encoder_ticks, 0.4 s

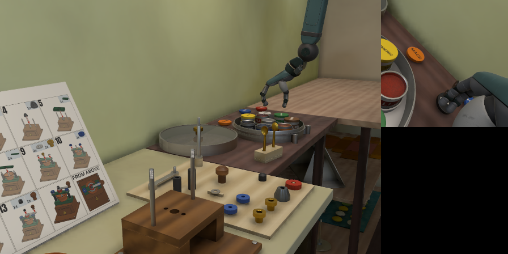R joints 3 58 114 -30 0, 564 -15 940, 0 0 -100, 100 -6 0, 61, tips 15 9 124, 24 85 125, 6 84 125. Torso joints 864. Base. Camera 160 1484 1250, 45 -86 -26, -89 -46 -1
2087,2710,3351,1711,2051,61,15,9,124,24,85,125,6,84,125,864,0,0,2048

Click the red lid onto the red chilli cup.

2187,2759,3208,1806,2049,60,15,8,124,24,85,125,6,84,125,864,0,0,2048
